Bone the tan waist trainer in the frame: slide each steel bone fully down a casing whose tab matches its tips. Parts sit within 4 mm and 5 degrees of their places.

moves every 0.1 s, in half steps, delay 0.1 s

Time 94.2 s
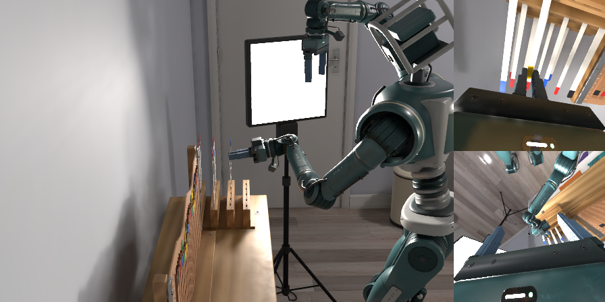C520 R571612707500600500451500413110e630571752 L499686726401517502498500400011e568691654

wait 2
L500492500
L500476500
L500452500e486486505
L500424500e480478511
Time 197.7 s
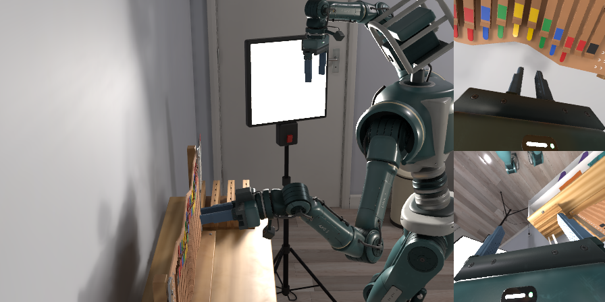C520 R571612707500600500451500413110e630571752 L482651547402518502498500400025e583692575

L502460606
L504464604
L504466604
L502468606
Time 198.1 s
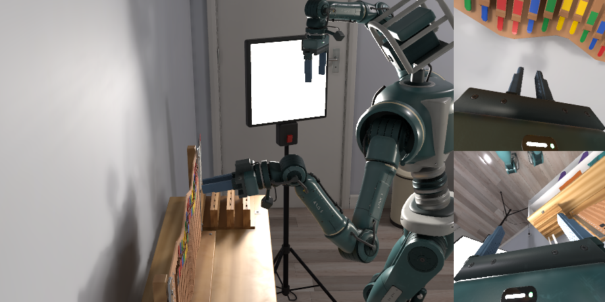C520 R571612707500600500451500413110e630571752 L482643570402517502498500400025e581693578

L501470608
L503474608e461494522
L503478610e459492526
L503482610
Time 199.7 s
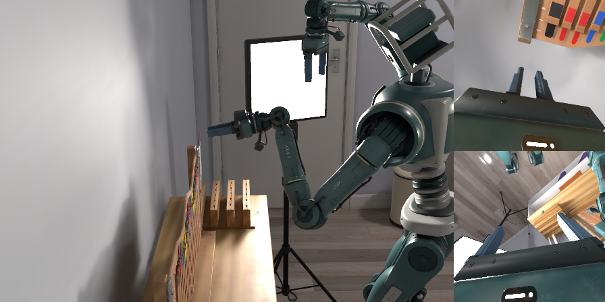C520 R571612707500600500451500413110e630571752 L483642665401517502498500400025e555690618

L498540604e506500558
L498542602e509498560
L498546602e513496561
L498546602e513494561
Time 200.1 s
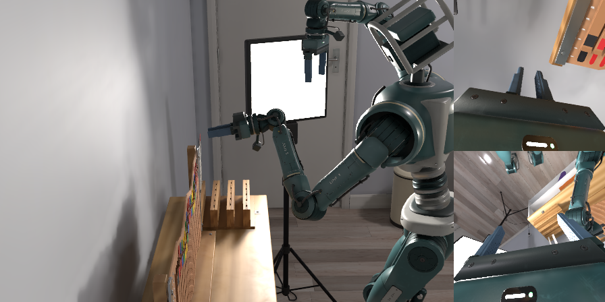C520 R571612707500600500451500413110e630571752 L483651688401517502498500400025e557690632

L498548600e513490561
L498550598e513486561
L498552598e513482561
L496550594e511478561
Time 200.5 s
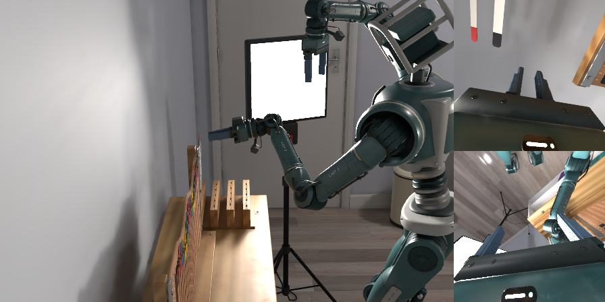C520 R571612707500600500451500413110e630571752 L482661710401517502498500400025e560688646

L491542580e508474554
L483534563e502470546
L470520539
L459510518
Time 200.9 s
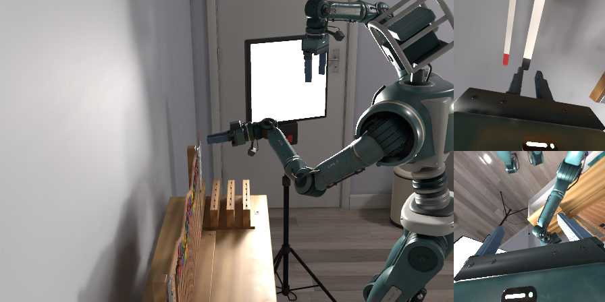C520 R571612707500600500451500413110e630571752 L479670726401516502498500400025e561683658

L460504504500500498500
L472502499
L486500499
hold
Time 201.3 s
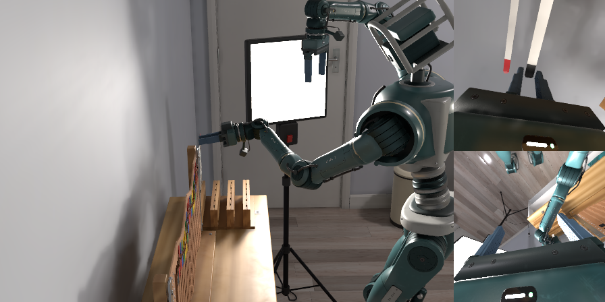C520 R571612707500600500451500413110e630571752 L472671727401517502498500400025e559678661

hold
hold
L500500498500500500475
hold
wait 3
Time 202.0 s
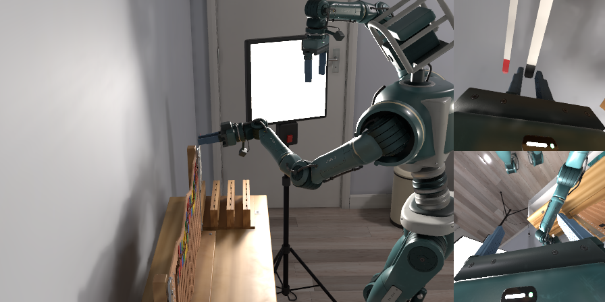C520 R571612707500600500451500413110e630571752 L472670727402517502498500400025e559678661

hold
hold
hold
L500492500
L500478502
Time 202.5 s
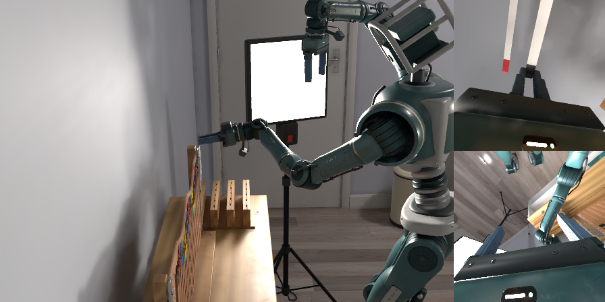C520 R571612707500600500451500413110e630571752 L472670727402517502498500400017e559678661

L500452502
L502424500
L502404500
L502396500
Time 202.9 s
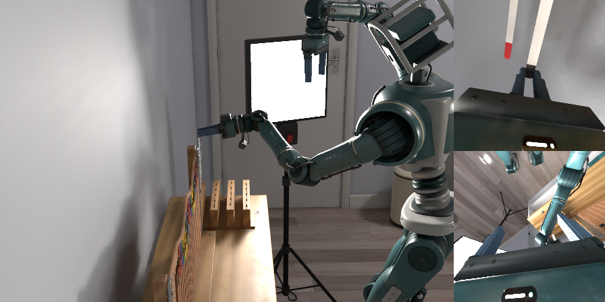C520 R571612707500600500451500413110e630571752 L472661727402517502498500400017e557675662

L512408497
L529428487
L547454474e498510490
L564476459e503534476
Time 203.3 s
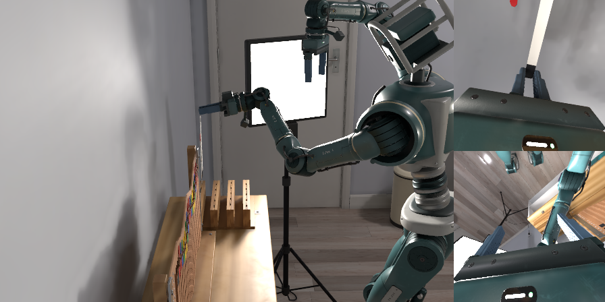C520 R571612707500600500451500413110e630571752 L475641726402517502498500400017e555668665

L561492438
L539500420
L518500403
L503502392
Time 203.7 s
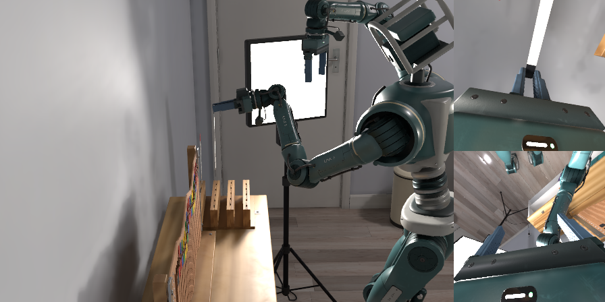C520 R571612707500600500451499413110e630571752 L487638714402517503497500400017e556677658

L495502388
L493502388e491530422
L493502388e491526418
L493500386
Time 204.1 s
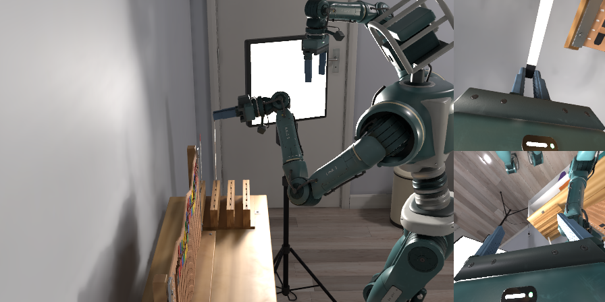C520 R571612707500600500451499413110e630571752 L487638690402517502498500400017e555685643

L493500390
L495500390
L495500390
L495498388e512510414
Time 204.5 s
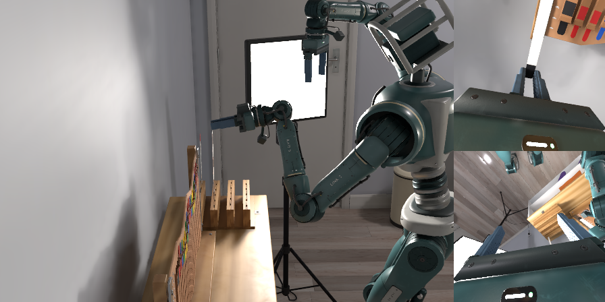C520 R571612707500600500451500413110e630571752 L486638666402517502498500400017e555690625

L493500388e516506413
L493500390
L495500392
L495498390
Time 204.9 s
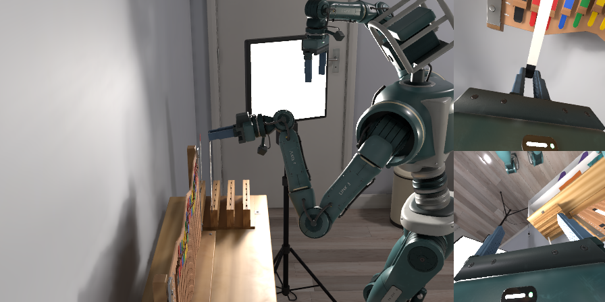C520 R571612707500600500451500413110e630571752 L484638642402517502498500400017e559692607

L493500388
L493500390
L493500390
L493500390
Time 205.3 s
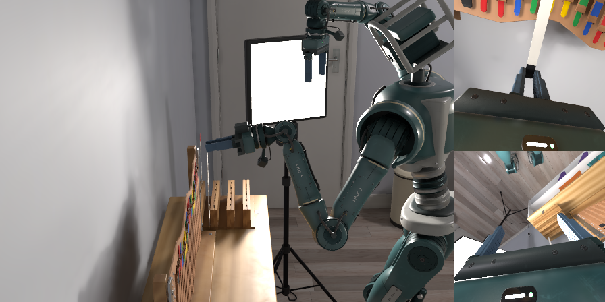C520 R571612707500600500451500413110e630571752 L483638618402517502498500400017e566693592

L493500390
L493502390
L493500390
L493500390500500500500
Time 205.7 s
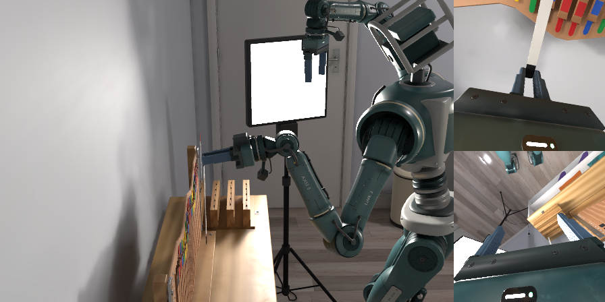C520 R571612707500600500451500413110e630571752 L481638594402517502498500400017e573692583

L493500390
L493500390
L493500390
L495498390
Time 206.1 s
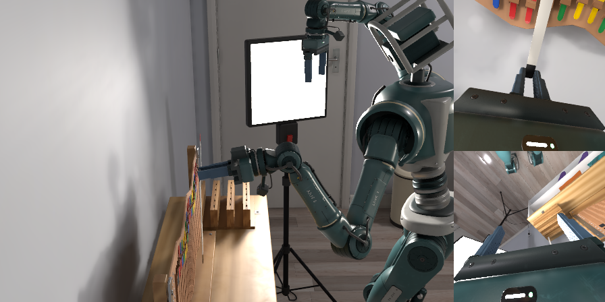C520 R571612707500600500451500413110e630571752 L480638570402518502498500400017e576689577

L494486394
L494468398
L494448406
L496432416
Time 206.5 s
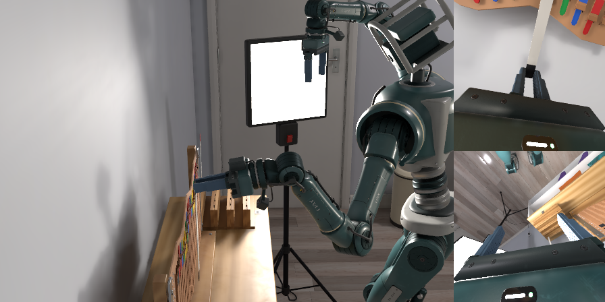C520 R571612707500600500451500413110e630571752 L478635547402518502498500400017e575682569

L495424422
L497420424
L497420424500500502500
L495422426
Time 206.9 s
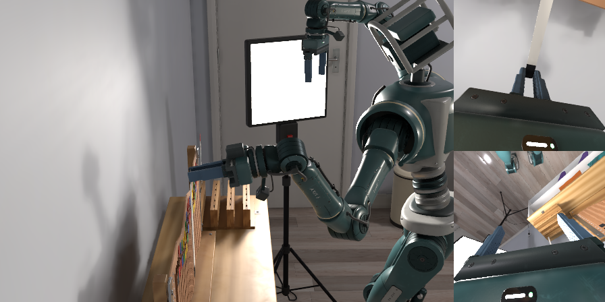C520 R571612707500600500451500413110e630571752 L477619529402518502498500400017e569665560

L493426430
L488438441
L478456455
L465478471
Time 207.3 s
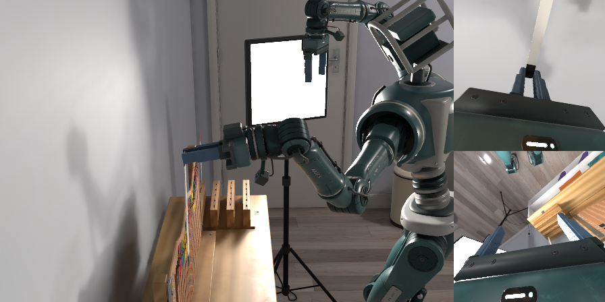C520 R571612707500600500451500413110e630571752 L476603514402517503497500400017e567644554

L461494482
L468500491
L482502495
hold
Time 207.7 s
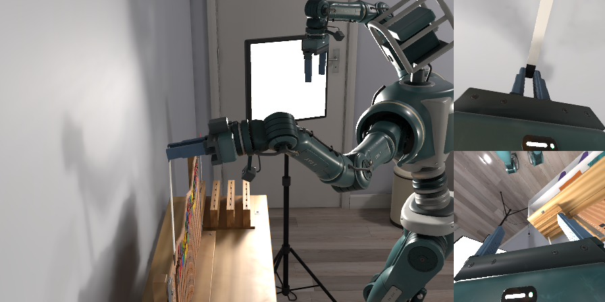C520 R571612707500600500451500413110e630571752 L469600509402518502498500400017e568630553

L496502500
hold
hold
L500510500500500502509
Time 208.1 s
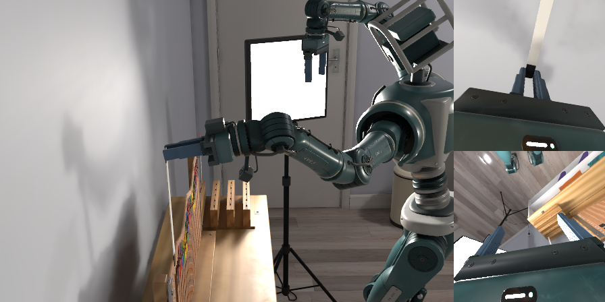C520 R571612707500600500451500413110e630571752 L468600509402518502498500400017e568629553

L500518500
L498526500
L500530500
L500544500500500500509
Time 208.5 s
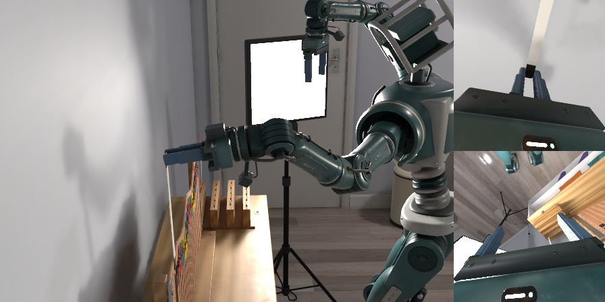C520 R571612707500600500451500413110e630571752 L468603509401517502498500400018e567633553

L500560500
L502584502
L504602502e505584512
L504610500e511580514
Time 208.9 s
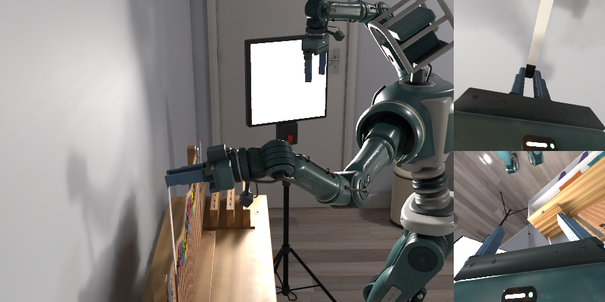C520 R571612707500600500451500413110e630571752 L468616509401517502498499400018e567645555

L504610500e513572517
L502608502
L502604502
L502588500
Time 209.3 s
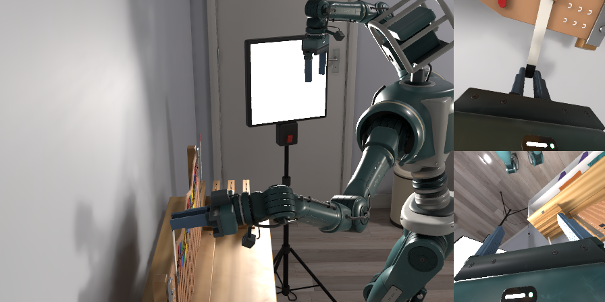C520 R571612707500600500451500413110e630571752 L469640509401517502498499400018e569662559

L500572500500500498500
L500552500
L500538500
L500528500
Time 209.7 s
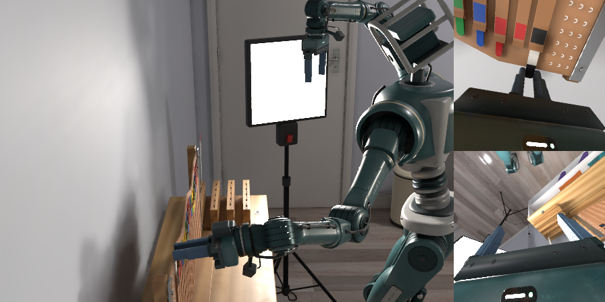C520 R571612707500600500451500413110e630571752 L469656509402518502498499400018e570669562

L500526500
L500530500
L500530500
L498516500
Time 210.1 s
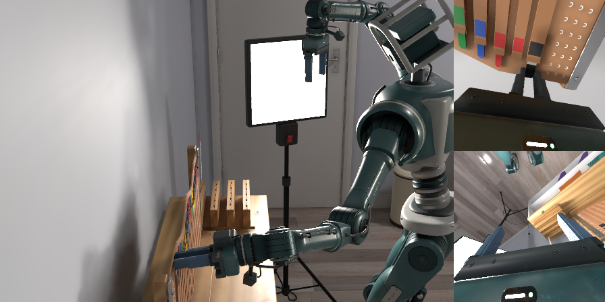C520 R571612707499600500451499413110e630571752 L469661509401517502498500400018e571671563

hold
hold
L514500499500500500510
L530498499500500500507
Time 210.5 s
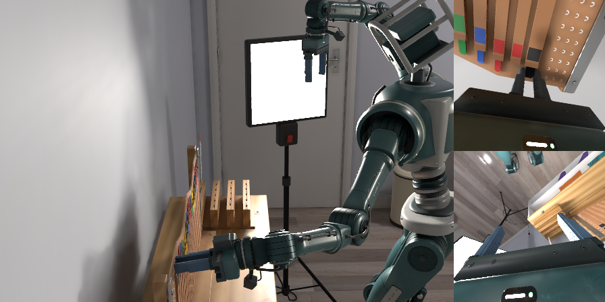C520 R571612707500600500451500413110e630571752 L469663509402517502498499400018e571672564

L544488506
L549480516
L538474544
L523468571
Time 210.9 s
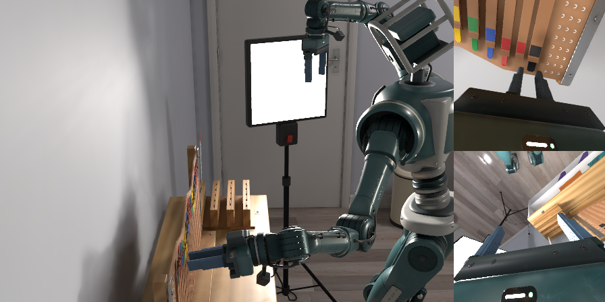C520 R571612707500600500451500413110e630571752 L478661511402517502498499400025e576678565

L512462593
L506460602
L502460608
L502462608
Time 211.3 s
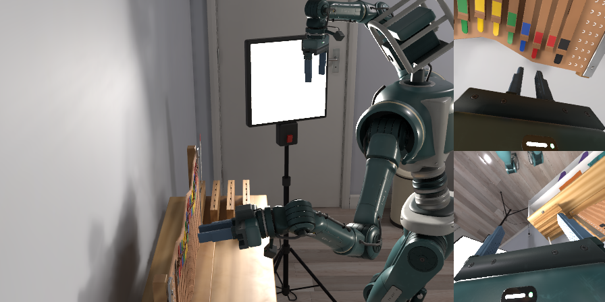C520 R571612707500600500451500413110e630571752 L481653529402517501498499400025e581686570

L502464608
L502464606
L502466606
L503468608
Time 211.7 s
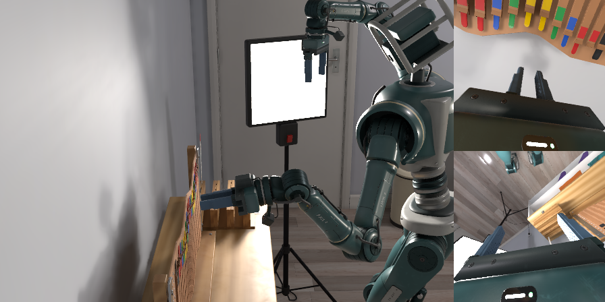C520 R571612707500600500451500413110e630571752 L482645552401517502498499400025e582690574

L503472610
L502474608500500498500
L501476608
L503478610
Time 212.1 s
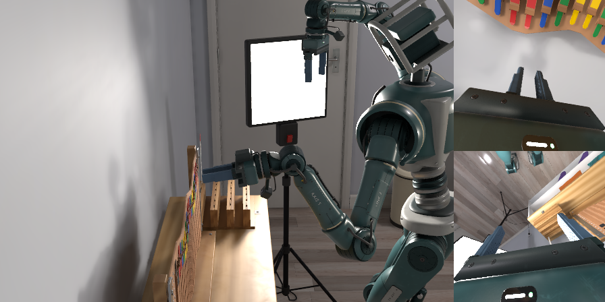C520 R571612707500600500451500413110e630571752 L482639576402518502498500400025e578691578

L503482612
L503486610
L503490610
L503494610
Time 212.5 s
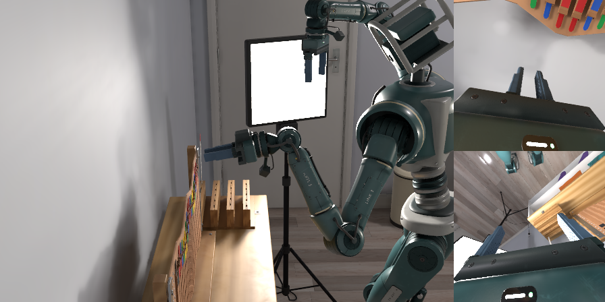C520 R571612707500600500451500413110e630571752 L483635600402518501498500400025e571690582

L501498612
L501502612
L503506612
L501510612
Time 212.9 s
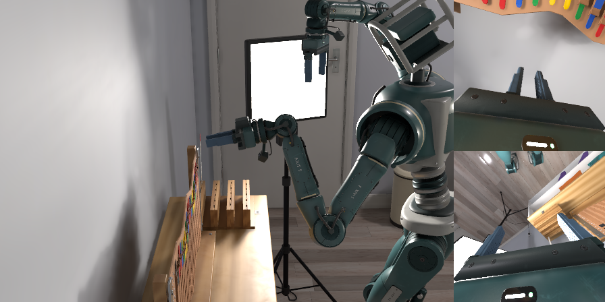C520 R571612707500600500451500413110e630571752 L484634624402517501498500400025e561688590

L499514612
L499518612
L499522612
L499524610
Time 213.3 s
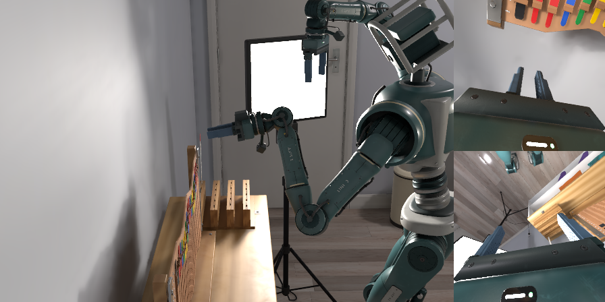C520 R571612707500600500451500413110e630571752 L484637649402517502498500400025e554688606

L497528610
L497532608
L498534606
L500534606
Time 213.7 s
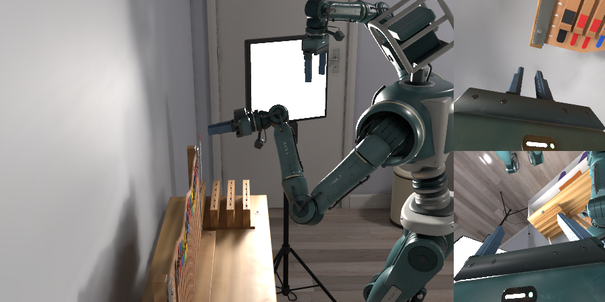C520 R571612707500600500451500413110e630571752 L483643672402518502498500400025e553688623

L500538606
L498540606e507492562
L498542604e507488560
L498542602e511486563
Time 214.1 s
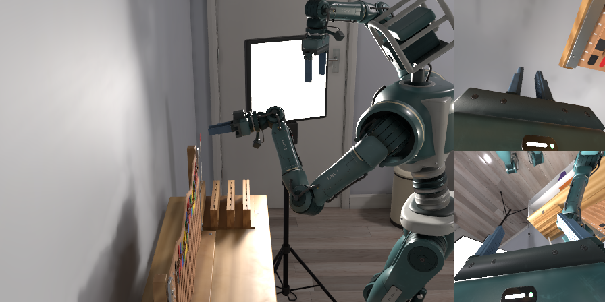C520 R571612707500600500451500413110e630571752 L483651696402517502498500400025e555688638

L500544602e515482565
L498546602500500500500e517476567
L496546600e515470567
L496546598e515462567
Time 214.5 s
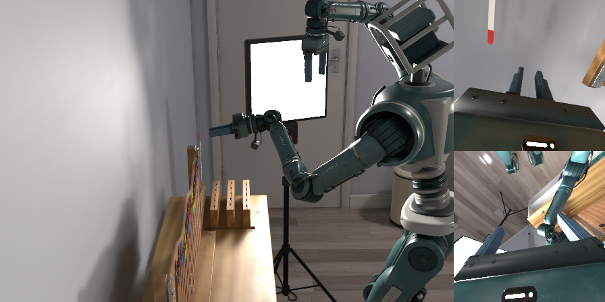C520 R571612707500600500451500413110e630571752 L482661718401517502498499400025e558683653

L493540584
L485532567
L470522541
L457510518
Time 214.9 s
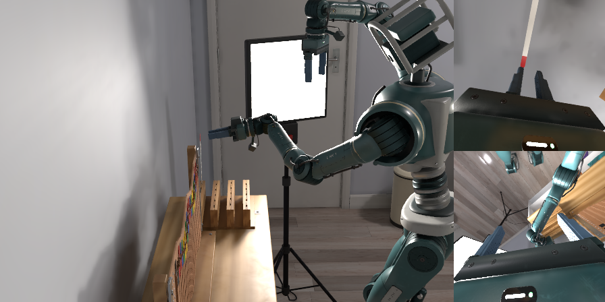C520 R571612707500600500451500413110e630571752 L481669736401517501499499400025e561674667

L460504504
L472502501
hold
L496500498
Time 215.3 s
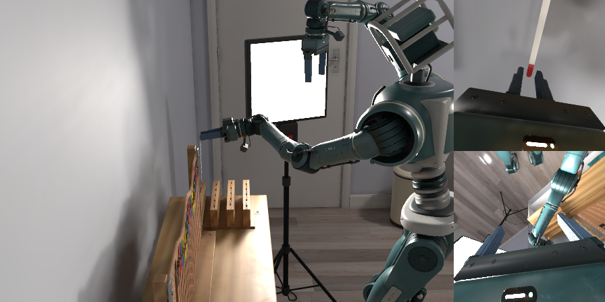C520 R571612707500600500451500413110e630571752 L473670739401517502498499400025e560667671

hold
hold
L498502500500500500475
hold
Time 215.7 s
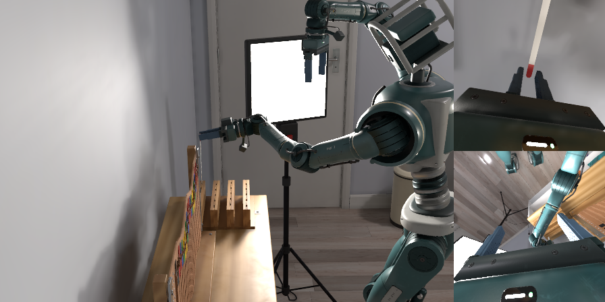C520 R571612707500600500451500413110e630571752 L473670739402517502498500400025e559667670

hold
hold
L502496500
L502484500
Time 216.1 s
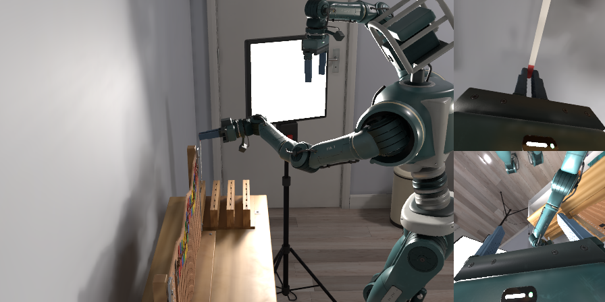C520 R571612707500600500451500413110e630571752 L472671739401517502498500400010e559667671

L500468500
L500436500
L500410500
L502398500
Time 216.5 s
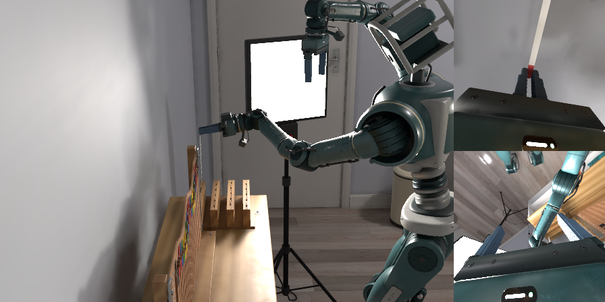C520 R571612707500600500451500413110e630571752 L472663739401517502498500400010e559665671

L506400498
L522418491
L539442480
L556468464
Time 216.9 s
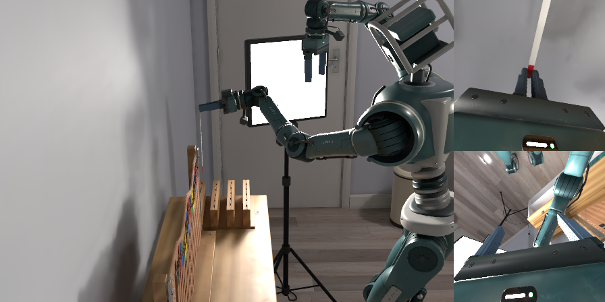C520 R571612707500600500451500413110e630571752 L475643738402517502498500400010e557659672

L562488449e501556466
L549498426e494562450
L526502405e489560437
L506502394e487554429
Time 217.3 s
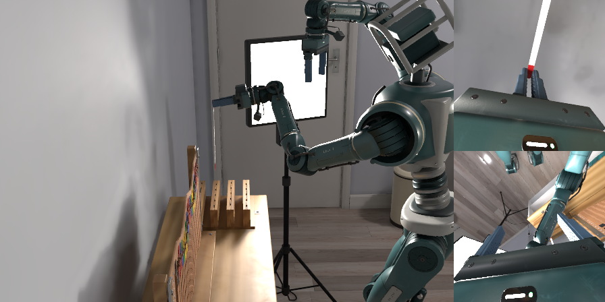C520 R571612707500600500451499413110e630571752 L487638727401517502497500400010e556670665

L497502388e487548425
L495502388e487542423
L493502386
L493502386
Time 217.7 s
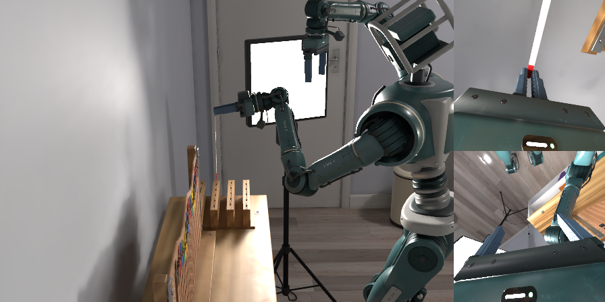C520 R571612707500600500451499413110e630571752 L487638704401517502497500400010e554680650

L493502386
L495500388
L495500388e500520414
L495500388e502516410
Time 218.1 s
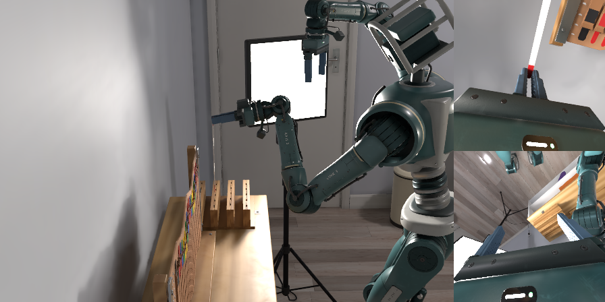C520 R571612707500600500451500413110e630571752 L486638679402517502498500400010e553687633

L493500386
L495500388
L495500390
L495500388
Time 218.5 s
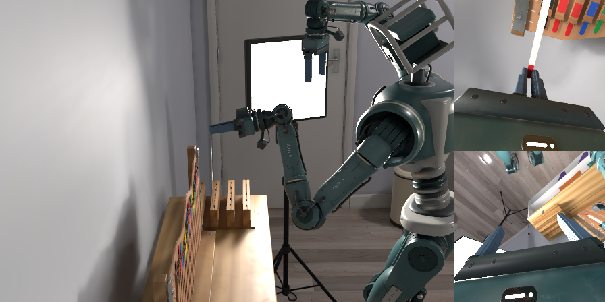C520 R571612707500600500451500413110e630571752 L485638655402517502498500400010e555690614

L493500386
L493500388e536500415
L493500390
L493500390
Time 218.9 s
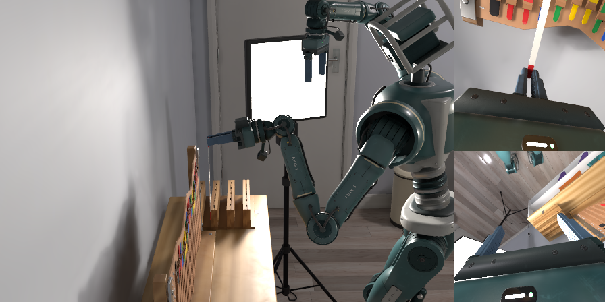C520 R571612707500600500451499413110e630571752 L483638630402517502498500400010e562691596

L493500388
L493500388
L493500388
L493500388
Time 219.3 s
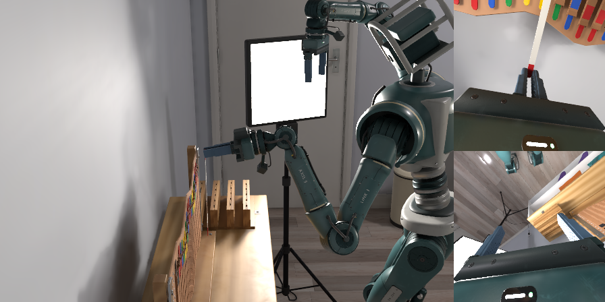C520 R571612707500600500451500413110e630571752 L482638606402517502498500400010e571691584

L493500388
L493500390
L493500390
L493498390
